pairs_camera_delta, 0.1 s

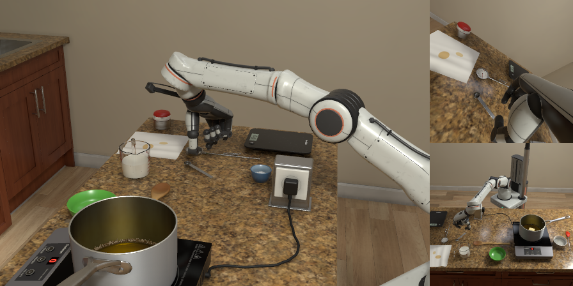R -30 27 1484, 2 96 30, 51 -26 82, 19, tips 24 38 155, 24 95 157, 9 62 105, -14 57 94, -31 55 84. Camera 696, 2 -92 -40

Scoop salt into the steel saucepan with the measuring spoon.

position x=+1 y=+4 z=+0 rotation rx=+3.7 ry=+7.2 rz=+3.7 grip=-1 thumb thumb_x=+0 thumb_y=+0 thumb_z=+0 index index_x=+0 index_y=+0 index_z=+0 middle middle_x=+0 middle_y=+0 middle_z=-1 ring ring_x=+0 ring_y=+0 ring_z=+0 little little_x=+1 little_y=+0 little_z=-1
